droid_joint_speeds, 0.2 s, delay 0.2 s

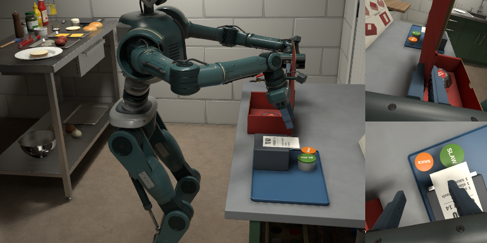R joints 92 56 -92 97 -105 75 -129, 553 -299 136, 36 -4 -93, -13 -99 0, 69. L joints 70 34 -72 63 -32 66 -86, 571 67 173, -4 -97 -25, -100 4 -1, 8. Torso joints 412. Base. Camera 454 -1703 757, -17 90 -41, 99 16 -4

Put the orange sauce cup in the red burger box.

[-0.02, -0.36, 0.03, -0.71, 0.02, 0.30, 0.87, 0.41, 0.00, 0.00, 0.00, 0.01, 0.00, -0.01, 0.00, 0.95, 0.000, 0.000, 0.000, 0.00]
